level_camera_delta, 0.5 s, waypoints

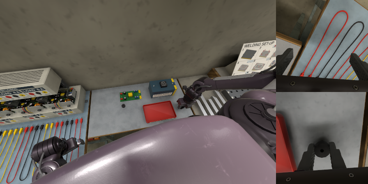R 335 722 314, 0 100 0, 98 0 18, 27. L -356 614 25, -18 98 3, -83 -13 -55, 110. Base. Camera 746, 0 85 53, 100 0 0

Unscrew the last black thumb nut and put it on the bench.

R500509499501501500490 L500500499 B500500500
